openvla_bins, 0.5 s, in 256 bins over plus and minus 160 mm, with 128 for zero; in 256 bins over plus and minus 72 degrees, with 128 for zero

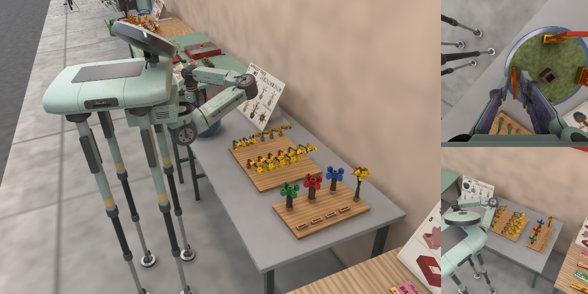R -141 -186 1935, 8 83 56, 43 -53 73, 23. Base. Camera 1070, -8 -83 -56

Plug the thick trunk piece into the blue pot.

127 119 122 128 128 128 55 128 128 128
